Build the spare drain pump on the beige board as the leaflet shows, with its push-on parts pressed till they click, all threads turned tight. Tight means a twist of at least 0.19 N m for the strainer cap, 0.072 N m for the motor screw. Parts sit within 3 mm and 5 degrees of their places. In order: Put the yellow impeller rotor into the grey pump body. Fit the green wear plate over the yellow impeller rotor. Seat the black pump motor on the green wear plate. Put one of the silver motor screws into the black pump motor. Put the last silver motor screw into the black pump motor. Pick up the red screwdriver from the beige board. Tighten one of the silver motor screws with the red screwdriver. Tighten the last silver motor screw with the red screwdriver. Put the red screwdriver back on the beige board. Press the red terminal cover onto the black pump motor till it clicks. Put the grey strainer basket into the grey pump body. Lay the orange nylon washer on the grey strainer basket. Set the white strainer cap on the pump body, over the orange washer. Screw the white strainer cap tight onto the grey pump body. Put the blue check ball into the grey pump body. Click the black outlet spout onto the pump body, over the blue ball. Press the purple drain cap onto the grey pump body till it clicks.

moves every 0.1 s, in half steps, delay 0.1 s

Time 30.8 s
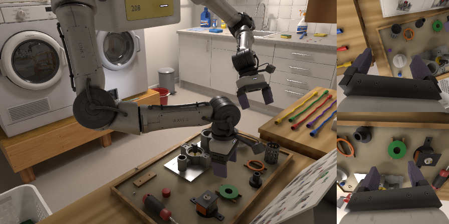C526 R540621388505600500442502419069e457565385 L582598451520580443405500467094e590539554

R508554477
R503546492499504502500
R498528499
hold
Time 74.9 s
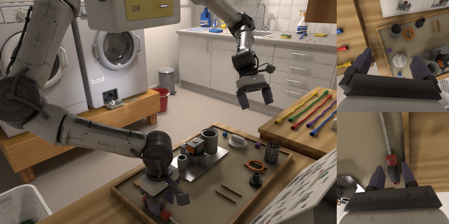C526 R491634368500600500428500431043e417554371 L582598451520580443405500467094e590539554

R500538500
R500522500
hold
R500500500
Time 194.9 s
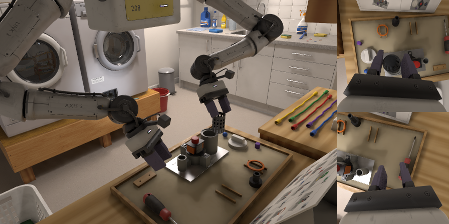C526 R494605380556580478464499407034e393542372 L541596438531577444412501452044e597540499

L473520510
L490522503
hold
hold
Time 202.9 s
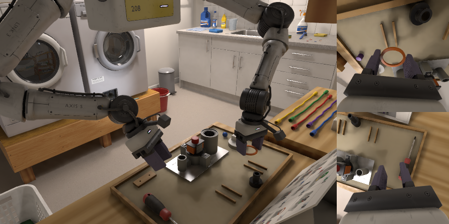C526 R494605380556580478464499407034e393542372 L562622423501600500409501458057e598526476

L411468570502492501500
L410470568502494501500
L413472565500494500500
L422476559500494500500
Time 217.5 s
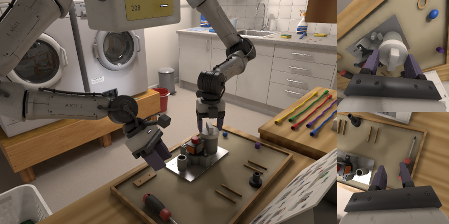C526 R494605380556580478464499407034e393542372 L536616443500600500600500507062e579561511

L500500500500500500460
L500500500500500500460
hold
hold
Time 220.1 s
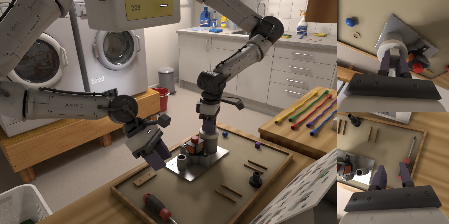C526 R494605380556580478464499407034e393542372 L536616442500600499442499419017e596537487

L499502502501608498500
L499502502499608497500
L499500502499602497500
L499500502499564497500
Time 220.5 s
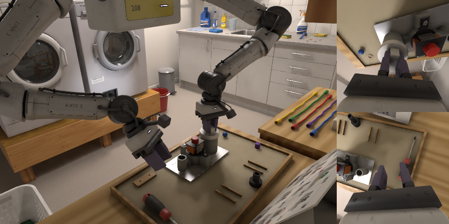C526 R494605380556580478464499407034e393542372 L536616442500600500403500474017e597530480

L499500502499524497500
hold
hold
L499500502500500500500
hold
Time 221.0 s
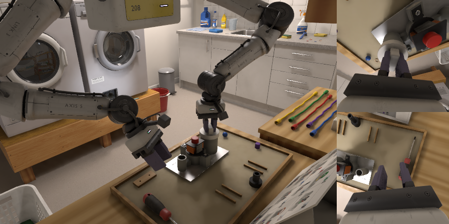C526 R494605380556580478464499407034e393542372 L536616442500600500400500494017e597526475

L499500502
hold
L499500502500498500540
L499500502500498500540
L499500502500498500540
L499500502500498500540
L499500502500498500540
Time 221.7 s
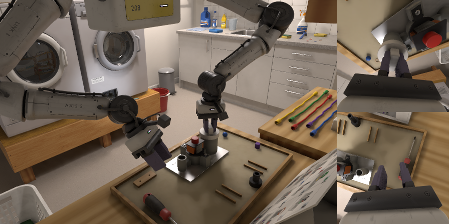C526 R494605380556580478464499407034e393542372 L536616443500600500400500494025e597526475

L500500500498498499537
hold
L500500500500500500500
hold
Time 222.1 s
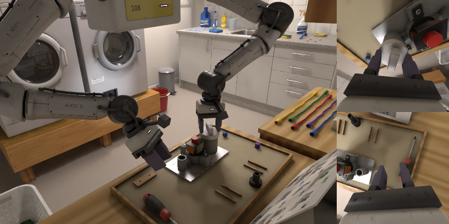C526 R494605380556580478464499407034e393542372 L536616443500600500400500493061e597527476

hold
L501500498500496500500
L501500498498464499500
L500500500498422499500
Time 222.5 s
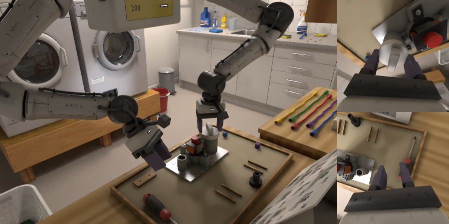C526 R494605380556580478464499407034e393542372 L536616442500600499401500484062e597528477

L499500502500398500500
L499500502500394500500
L500500500500392500500
L500500500500392500500
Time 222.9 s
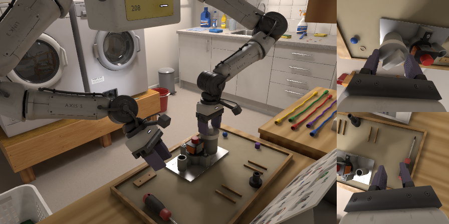C526 R494605380556580478464499407034e393542372 L536616443500600500439500420062e596537488

L500500500500392500500
L500502500498392499500
L500502500497392501500
L500500500499394502500
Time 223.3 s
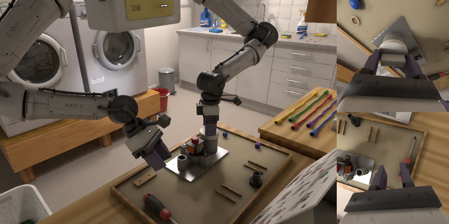C526 R494605380556580478464499407034e393542372 L536616442500600499514499401062e592547497

L502500501500394500500e477534534
L500500500500392500500
L498500499500392500500
L498500499500392500500
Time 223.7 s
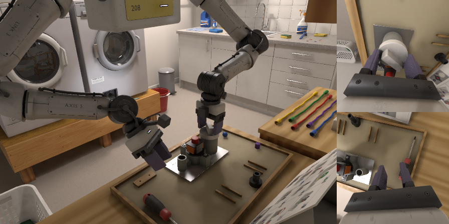C526 R494605380556580478464499407034e393542372 L536616442500600500580500439062e586554505

L500500500498392499500
L500500500498396499500
L499502502500428500500
L500502500500470500500e494506506
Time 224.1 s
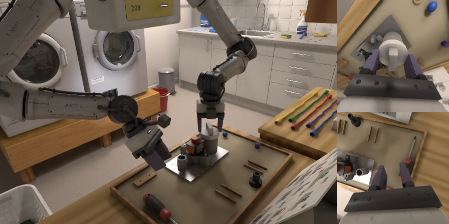C526 R494605380556580478464499407034e393542372 L536616443500600500600500504062e579561512

L501500498
hold
hold
hold
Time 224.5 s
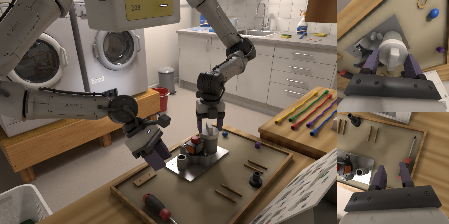C526 R494605380556580478464499407034e393542372 L536616442501600499600499507062e579561511

L500500500500500500460
L500500500500500500460
L500500500500500500460
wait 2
L500500500500500500460
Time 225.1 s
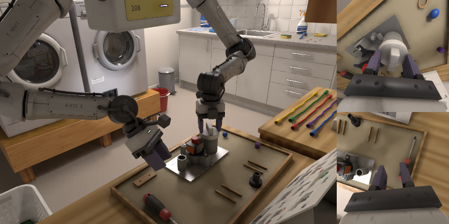C526 R494605380556580478464499407034e393542372 L536616442501600499600499507045e579561511

L500500500500500500460
L500500500500500500464
hold
hold
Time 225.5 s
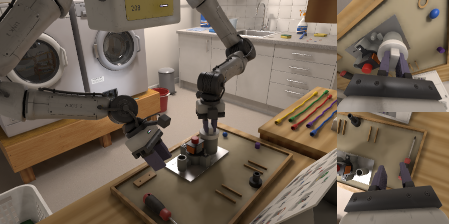C526 R494605380556580478464499407034e393542372 L536616442501600499600499507017e579561511

hold
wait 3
L500500500500546500500
L500502500500592500500
L500502500500614500500
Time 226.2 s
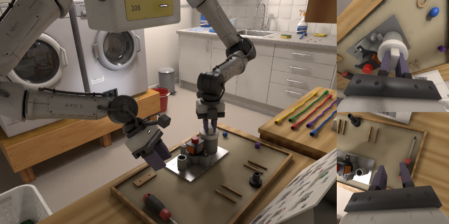C526 R494605380556580478464499407034e393542372 L536616442500600499599499485017e582558509

L500502500500616500500
L500502500501616498500
L500502500501614498500e533456455
L500504500501614498500
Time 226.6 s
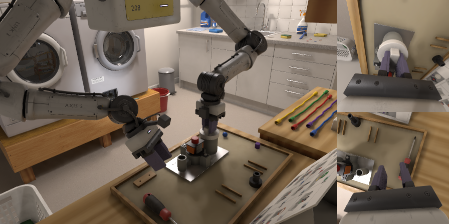C526 R494605380556580478464499407034e393542372 L536617442500600499555499416017e590550501

L500504500501616498500
L500504500501616498500
L500504500501614498500
L500504500499614497500
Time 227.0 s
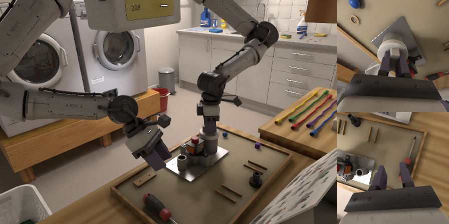C526 R494605380556580478464499407034e393542372 L536617442499600499475499403017e595541491

L500504500499610497500
L500504500499588497500
L500504500499564497500
L500504500499542497500
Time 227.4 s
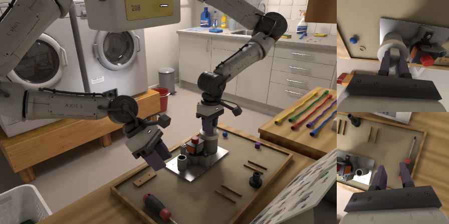C526 R494605380556580478464499407034e393542372 L536617442499600500418499443017e597533483

L500504500499532497500
L500504500499528497500
L500504500499526497500
L500504500499516497500
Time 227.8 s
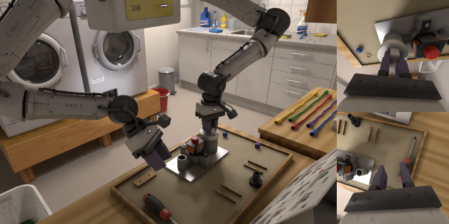C526 R494605380556580478464499407034e393542372 L536617442499600500407499463017e597531480

hold
hold
L500504500499506497500
L500504500499512497500e498494489
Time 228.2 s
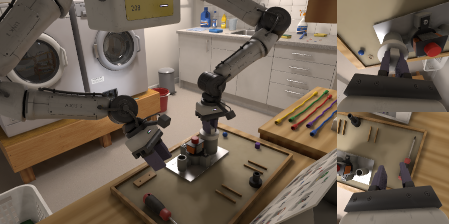C526 R494605380556580478464499407034e393542372 L536617442499600500405499468017e597530480

L500504500499514497500
L500504500499514497500
L500504500499514497500
L500504500499514497500
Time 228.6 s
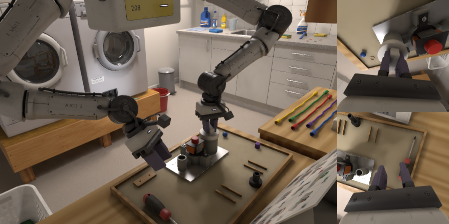C526 R494605380556580478464499407034e393542372 L536617442499600500403500476017e597529478

hold
L500500500500500500500
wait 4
L500500500500500500512
hold
hold
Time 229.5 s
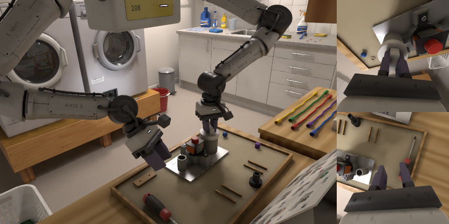C526 R494605380556580478464499407034e393542372 L536617442500600500403500476017e597529478

hold
hold
hold
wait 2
L503472503496500499509
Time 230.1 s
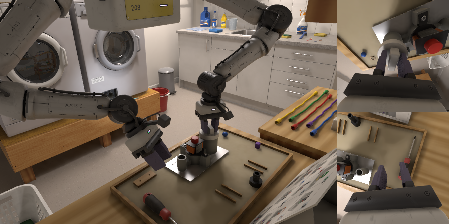C526 R494605380556580478464499407034e393542372 L536617443500600500403500476029e597529478

L509450510492500499500
L524456523482502498500
L534480536470502494500
L538494543465502492500
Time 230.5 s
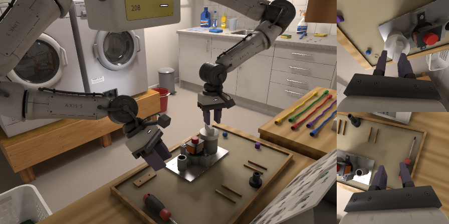C526 R494605380556580478464499407034e393542372 L540609447502599487403499477029e603525487

L540498544463502491500e523516614
L541498545462502493500e516520633
L541498545462502493500e509514631
L540498542463504491500e504502620
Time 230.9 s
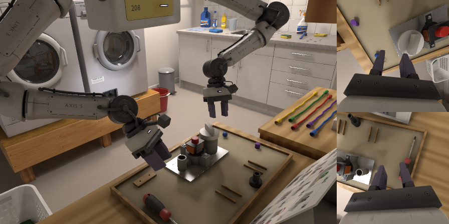C526 R494605380556580478464500407034e393542372 L549609456507592461402499479038e606528512

L540500542463504491500
L538514541465502492500
L535534538469502493500
L522562523480502495500
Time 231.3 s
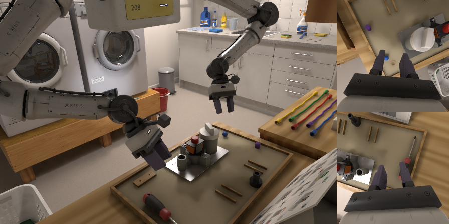C526 R494605380556580478464499407034e393542372 L557612465511579440402500481038e604528534

L507582509
L499576497
L498556499498500499500
L501528503
